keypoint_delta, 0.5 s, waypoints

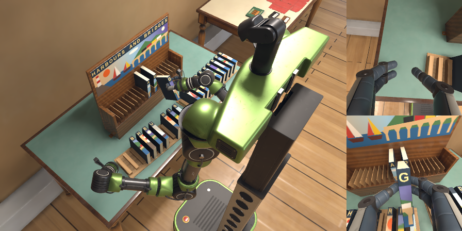R -14 1168 1086, -58 55 60, 71 -1 70, 18, tips 0 -17 144, 12 18 146, -12 18 146. L -332 1298 616, -39 86 32, 63 0 77, 30, tips 0 24 145, 12 -23 147, -12 -23 147. Base. Camera 1480, 0 80 60, 100 0 0

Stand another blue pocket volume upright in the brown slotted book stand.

R642598641479394534459396515t500520490i500483493m500483493 L500500500503500504497500497t500500500i500500500m500500500 B500500500
